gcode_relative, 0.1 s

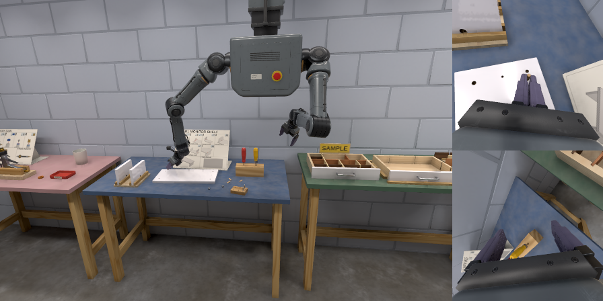R 313 -131 263, 50 22 -84, -55 -67 -50, 94. L 252 681 57, 23 67 -70, 95 -32 0, 6. Base. Camera -1364 -53 748, 93 18 -32, 18 -98 -4

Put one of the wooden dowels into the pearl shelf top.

T2 G91 G1 X0.2 Y1.7 Z-0.1 A0.0 B0.0 C0.0 S0.0
